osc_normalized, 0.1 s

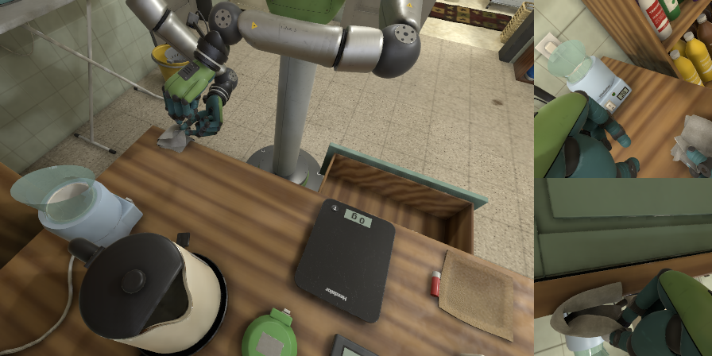R 528 -188 894, 88 -39 28, 48 60 -64, 0, tips 14 39 125, 16 52 126, 7 45 63, -10 43 56, -22 42 51. L 559 -148 981, 15 -9 -98, -86 48 -17, 5, tips 15 -32 124, 16 -61 126, 6 -43 74, -10 -40 66, -21 -39 59. Camera 911 172 1388, -53 -16 -83, -33 94 2

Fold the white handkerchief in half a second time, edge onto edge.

[0.000, 0.000, 0.000, 0.000, 0.000, 0.000, 1.00, 0.000, -0.056, 0.009, -0.006, 0.060, 0.010, 0.000, -0.003, 0.023, 0.003, -0.007, 0.017, 0.003, -0.004, 0.019, 0.000, 0.000, 0.000, 0.000, 0.000, 0.000, 0.88, 0.000, 0.000, 0.000, 0.000, 0.000, 0.000, 0.000, 0.000, 0.000, 0.000, 0.000, 0.000, 0.000, 0.000, 0.000]
